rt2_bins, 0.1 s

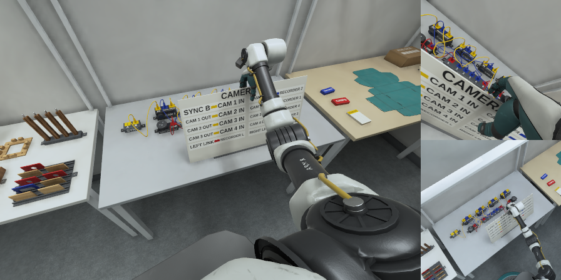R 568 -503 1063, -14 3 -99, 97 -20 -14, 66, tips 15 7 125, 24 88 125, 6 88 125, -10 40 61, -22 41 55. Base. Head -29 50. Camera 61 -43 1542, 57 -31 -76, -48 -88 0

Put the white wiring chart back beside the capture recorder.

0 128 128 128 128 128 128 43 128 128 128 128 128 128 128 128 128 128 128 129 128 128 128 128 128 128 128 128
